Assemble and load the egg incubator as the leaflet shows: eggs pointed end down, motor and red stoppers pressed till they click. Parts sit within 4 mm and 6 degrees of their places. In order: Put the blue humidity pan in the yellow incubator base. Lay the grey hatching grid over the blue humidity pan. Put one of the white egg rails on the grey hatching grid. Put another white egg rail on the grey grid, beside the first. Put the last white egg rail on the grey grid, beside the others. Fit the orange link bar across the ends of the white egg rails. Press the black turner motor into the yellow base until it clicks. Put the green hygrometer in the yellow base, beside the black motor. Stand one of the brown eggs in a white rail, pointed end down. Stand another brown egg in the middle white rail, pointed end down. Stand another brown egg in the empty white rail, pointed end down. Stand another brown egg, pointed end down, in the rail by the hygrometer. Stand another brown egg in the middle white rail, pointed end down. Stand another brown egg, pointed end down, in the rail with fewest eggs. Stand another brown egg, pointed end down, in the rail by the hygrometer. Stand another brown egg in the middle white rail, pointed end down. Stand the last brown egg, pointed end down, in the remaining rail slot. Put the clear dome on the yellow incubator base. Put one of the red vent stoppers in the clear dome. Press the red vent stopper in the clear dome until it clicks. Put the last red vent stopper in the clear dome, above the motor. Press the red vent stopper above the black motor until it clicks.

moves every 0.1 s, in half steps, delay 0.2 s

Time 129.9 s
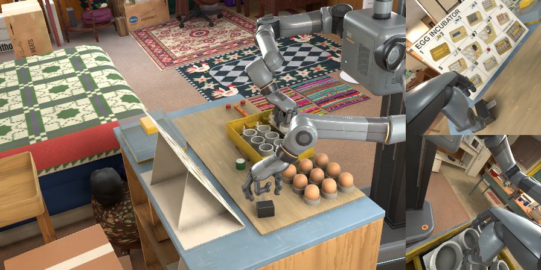C530 R558702607500600500580500440029t516514623i526573625m506545563r486542557e553646706 L529705517500600500599500513060t517491624i527415625m506415624r487460567e642664530

R500510500e500496497
R500510500500502500500
R498508499
R498510499
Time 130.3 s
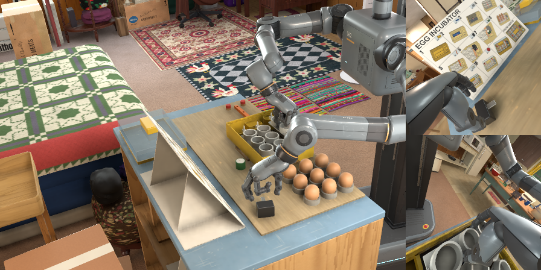C530 R558704607500600501580501440029t516514623i526573625m506545563r486542557e553645705 L529705517500600500599500513060t517491624i527415625m506415624r487460567e642664530

R500510500
R500510500
R500510500
R500510500t504514499
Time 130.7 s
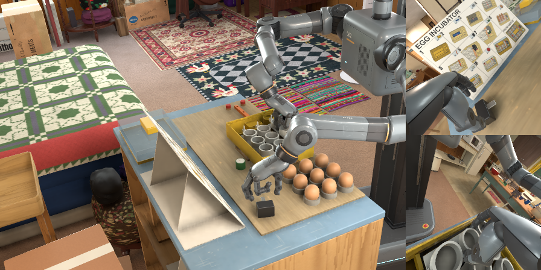C530 R558706607500600501579501439029t516514623i526573625m506545563r486542557e553646705 L529705517500600500599500513060t517491624i527415625m506415624r487460567e642664530

R502510501
R502510501
R500508500
hold
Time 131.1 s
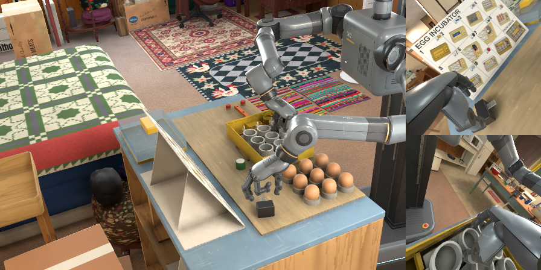C530 R558709607500600501579501439029t517514624i526573625m506545563r486542557e553648705 L529705517500600500599500513060t517491624i527415625m506415624r487460567e642664530

hold
R499502502501502498500t502512499i499489498
R499504502t501505499i500495499
Rt500499500i500501500
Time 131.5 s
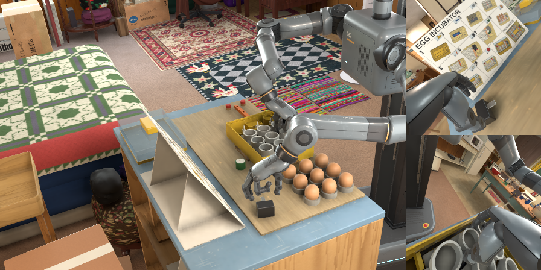C530 R558709607500600501579501439029t517514624i526573625m506545563r486542557e553648705 L529705517500600500599500513060t517491624i527415625m506415624r487460567e642664530

Ri500501500
Rt500498500i500502500
R500498500t500498500i500502500
R500480500t500495500i500505500m500500501
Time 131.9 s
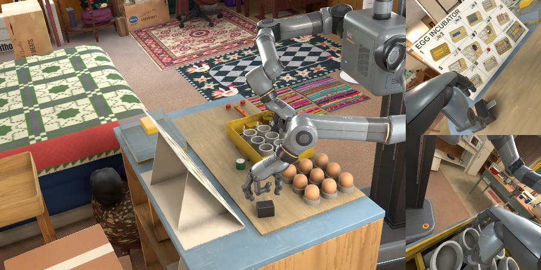C530 R558710607500600501579501439032t517512624i526575625m506545563r486542557e553648705 L529705517500600500599500513060t517491624i527415625m506415624r487460567e642664530

R499460504499498502500t500504500i500498500m500499512r500498510
R487456526499490502500t500511500i500495500
R473464550500480500500t500513500i499489500e499480527
R458480572500472500500t500511500i499495500
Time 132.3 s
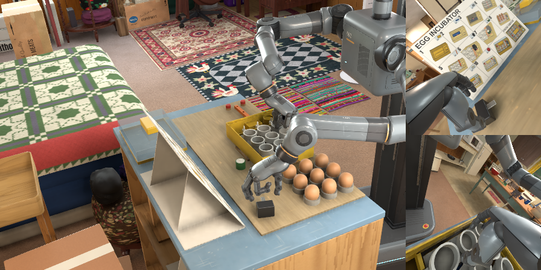C530 R557703610499600501581501441029t517514624i526575625m506543572r487540564e553646707 L529705517500600500599500513060t517491624i527415625m506415624r487460567e642664530

R450492588500464500500t500503500i499495500
R448498594501462498500t500503500
R447500596501462498500t500500499e504498534
R447502596501462498500t500506499i499493499m500500499r500500498e504492531
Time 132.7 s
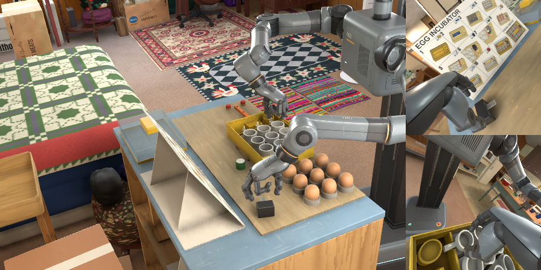C530 R547700627500600500593501462017t517523624i525568625m506544575r487541567e554645715 L529705517500600500599500513060t517491624i527415625m506415624r487460567e642664530

R450502593501462498500t500501500i500499500m500500501r500499500e505496529
R448506594503462500500t500505500i499495499m500500499r500500499e504498524
R447514593502462501500t500499501i500503501m500500501r500500501
R453530585502464501500i500503500
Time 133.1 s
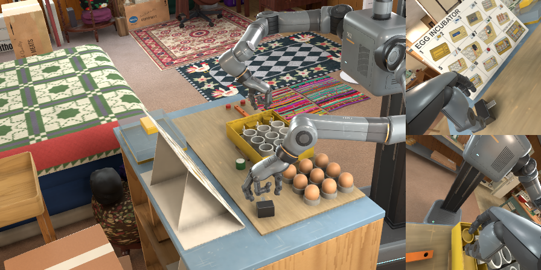C530 R536701648500600500599500489012t517526623i525564625m506544575r487540566e555644721 L529705517500600500599500513060t517491624i527415625m506415624r487460567e642664530

R459540575503470500500
R471540556503478500500
R480530535502486501500
R492518517
